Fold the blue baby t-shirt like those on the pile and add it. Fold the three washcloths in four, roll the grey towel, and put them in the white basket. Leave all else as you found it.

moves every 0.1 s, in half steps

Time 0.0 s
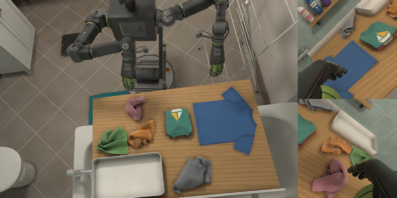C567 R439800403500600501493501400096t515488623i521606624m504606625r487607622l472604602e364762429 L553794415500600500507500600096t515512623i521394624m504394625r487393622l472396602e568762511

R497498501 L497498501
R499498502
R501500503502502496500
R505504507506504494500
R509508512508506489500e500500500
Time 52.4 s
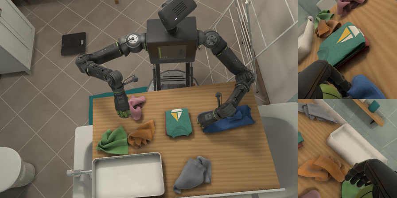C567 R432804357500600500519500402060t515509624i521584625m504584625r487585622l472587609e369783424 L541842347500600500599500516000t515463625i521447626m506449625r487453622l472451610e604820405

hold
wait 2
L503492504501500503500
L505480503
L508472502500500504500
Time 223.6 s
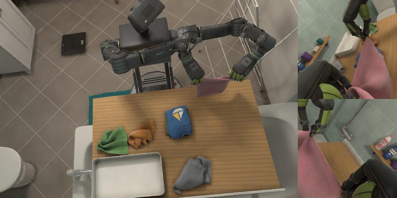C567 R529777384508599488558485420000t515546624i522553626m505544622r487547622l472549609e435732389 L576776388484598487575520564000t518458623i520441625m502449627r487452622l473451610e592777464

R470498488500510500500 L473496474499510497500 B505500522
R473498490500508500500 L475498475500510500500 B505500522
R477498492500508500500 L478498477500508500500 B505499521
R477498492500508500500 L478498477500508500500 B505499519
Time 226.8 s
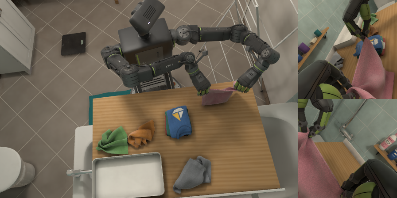C567 R538793375511598484557480420000t515546624i522553626m505544622r487547622l472549609e446742376 L585792379486598488575518564000t518458623i520441625m502449627r487452622l473451610e593784458

R502524479498502499500e509540482 L502522479
R502522479498502499500e510536485 L502522479
R502524479500502500500e509536487 L502524479501498498500
R502526476500504500500e508540486 L503524477502498496500
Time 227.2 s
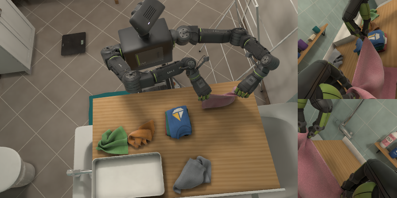C567 R540800369511598484555480419000t515546624i522553626m505544622r487547622l472549609e447750372 L586798373488599489575516564000t518458623i520441625m502449627r487452622l473451610e592786455

R502526476e507536488 L502524476502500496500
R501524478500502500500e507538488 L501524478
R499526477502502501500e505542487 L500526479501502498500
R499528477502502501500e503534490 L501528478
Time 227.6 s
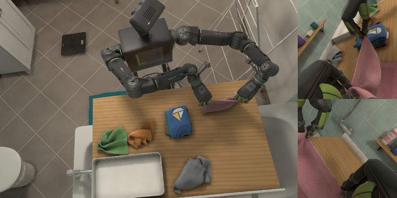C567 R541806364510598484554481418000t515546624i522553626m505544622r487547622l472549609e448758368 L587804368489599491576514564000t518458623i520441625m502449627r487452622l473451610e592788450

R499526477e506528494 L501526478501502498500
R499526477500502500500e504534493 L498526478502502496500
R499528477502504501500e504540493 L499526477
R499528477e507538495 L499526477501502498500
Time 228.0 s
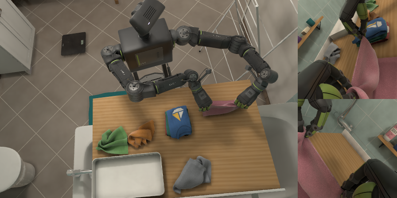C567 R541813358509598485552483417000t515546624i522553626m505544622r487547622l472549609e448766367 L587811362490599492577513563000t518458623i520441625m502450627r487452622l473451610e591790445

R499526477502502501500e504524497 L499528477
R498526478502502501500e501520498 L500528479502502496500
R498528478502502501500e504534497 L498526478
R499528477502502501500e504542497 L499526477499502497500
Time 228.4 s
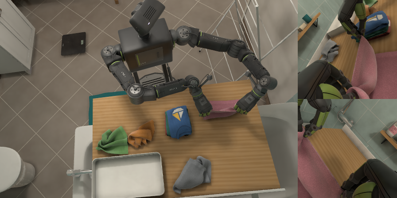C567 R542819353508599486551484416000t515546624i522553626m505544622r487547622l472549609e448772366 L588818357491599493578511561000t518458623i520441625m502450627r487452622l473451610e589793439

R499528477e503532499 L499528477499502497500
R498528478500502500500e506524501 L500528479
R500528479 L500528479501500498500
R500528479 L500528479501500498500
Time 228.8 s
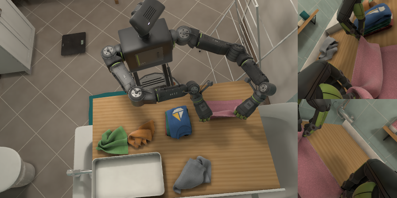C567 R542826348507599487550485415000t515546624i522553626m505544622r487547622l472549609e448778365 L588825352492599494579510561000t518458623i520441625m502450627r487452622l473451610e587795434

R498530478 L500530479
R498528478 L499528481501500498500
R498528478e501544503 L497528480
R499530481e504544505 L498528478
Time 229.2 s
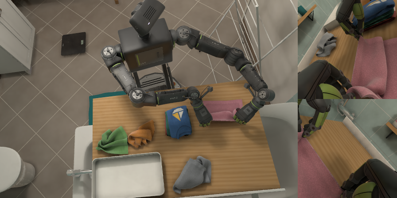C567 R543833343507599487551485415000t515546624i522553626m505544622r487547622l472549609e448784365 L589832347493600494579509560000t518458623i520441625m502450627r487452622l473451610e585797429

R498530478e504522505 L500530479499500497500
R500528479 L500528479
R499526481 L499526481501500498500
R497516489 L497514489
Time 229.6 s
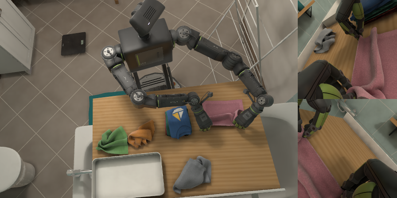C567 R543840338507599487550485415000t515546624i522553626m505544622r487547622l472549609e449789366 L589839342493600495579509560000t518458623i520441625m502450627r487452622l473451610e581798422

hold
hold
hold
L499498502
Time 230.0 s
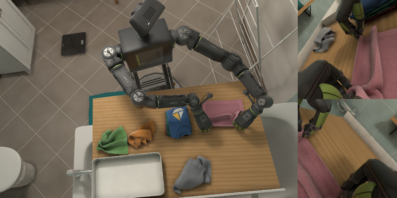C567 R543841338507599487551485415000t515546624i522553626m505544622r487547622l472549609e449789366 L589839341494600495579508560000t518458623i520441625m502450627r487452622l473451610e581799422

hold
hold
R499496502
R499496502
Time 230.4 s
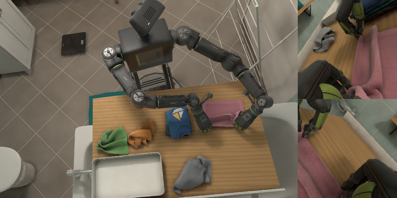C567 R543841337507599487550485415000t515546624i522553626m505544622r487547622l472549609e449789366 L589839341494600495579508560000t518458623i520441625m502450627r487452622l473451610e581799422

hold
hold
R496496491496500498500 L497496494496494503500
R495496484493500496500e496514500 L499494486493490508500
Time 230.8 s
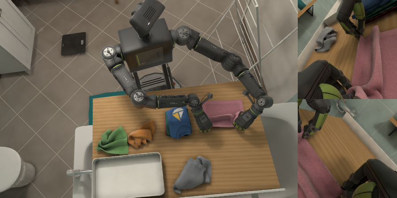C567 R543841336508599485550483415000t515546624i522553626m505544622r487547622l472549609e449789366 L589839340492599493577511562000t518458623i520441625m502450627r487452622l473451610e581799422

R494496481492500493500e492518498 L499494481490490510500
R495496479492500493500e494518499 L497496480490490510500
R494496478491500495500 L497496480490490510500
R494496481491500495500 L497496480490490510500
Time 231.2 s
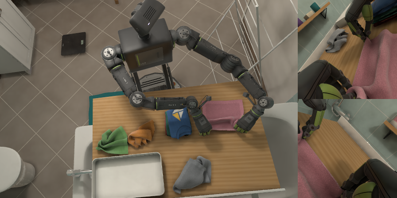C567 R543840331512597479550476417000t515546624i522553626m505544622r487547622l472549609e447792365 L589839335484598484571522567000t518458623i520441625m502449627r487452622l473451610e580800421

R494496481491500495500 L497496480490490510500
R495496479491500495500 L499498481490490510500
R494498477490502493500 L497498480491490509500
R494498477489502492500 L495498479491490509500
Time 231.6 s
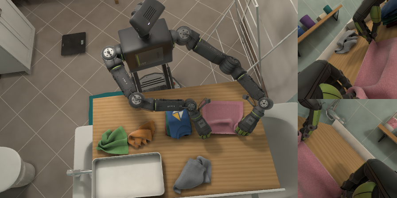C567 R542840325516595472548468418000t515546624i522553626m505544622r487547622l472549609e445794364 L589839330478595476564532570000t518458623i520441625m502449627r487452622l473451610e578802419

R494498477488500493500 L496498478489492508500
R494498477488500493500 L496498478489492508500
R494500477489500492500e495522502 L496498478491490509500
R495500479490500493500e495526504 L497500480492492507500
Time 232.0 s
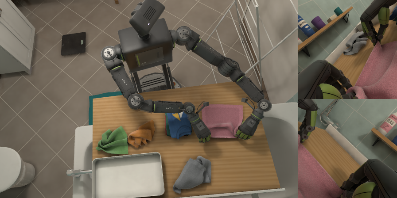C567 R542841320521591464546459422000t515546624i522553626m505544622r487547622l472549609e443796364 L589839324474591468557541571000t518458623i520441625m502449627r487452622l473451610e576803416

R495500488493500496500 L495498488494494503500
hold
hold
L498496504
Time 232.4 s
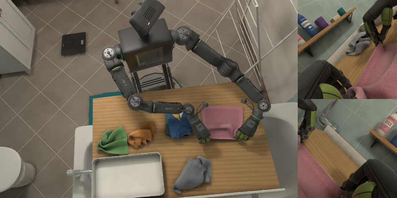C567 R542841319522590462546456423000t515546624i522553626m505544622r487547622l472549609e443798364 L588839322474590466556543571000t517458623i520441625m502449627r487452622l473451610e575804416

hold
Rt505534480i496477489 L496496503500500500500t503467481m503514492
R497496501t503520489i498486493m499504500r499508501l498507501 L499494502t501480490i501510496m502504496r499492501l498494501
R498494499502500501500t500492499i500507499m500523504r499520501l497518502 L502492501t498507500i501493500m501483501r499479502l497479501
R498492499t499474502i498525500m499536505r499527501l500530500 L500492500501502498500t497527502i501482501m500478499r500472501l499473500
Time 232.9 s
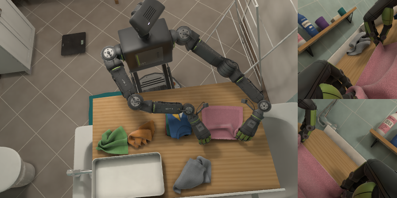C567 R542840318522590463546457422000t515546622i523554626m505549622r486555623l470557611e443798364 L589838322473590465555544571001t519457623i521439625m503444627r486444623l471443611e575803415

R496492500t500469502i498526499m499529503r500523500 L499492502t496531501i500480500m501476498r501481499l501478499
R496494500502500501500t500472501i498521499m499515499r502512499 L500492500503500499500i500486500m501484497r502492498
R498494499t500487499i499507499r502507498l502505499 L500492500t499509500i500495500m500492499r501493499l502493499
R500492500t500496500r501503499l501502499 L499490502501500498500t500501500m500498500
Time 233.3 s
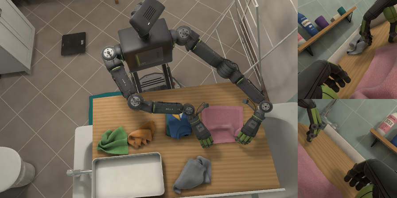C567 R542839318521591464546458422051t515514624i521581625m504578625r488578622l472581610e443797364 L590837322474591467556542571052t515487624i521420625m504421625r488424622l472421610e573800411

Ri500499500 L501492503
R498494499502500501500t500501500 L501492503501500498500r500499500
R496492498 L499490502
R497486501503500499500 L505484503504496497500
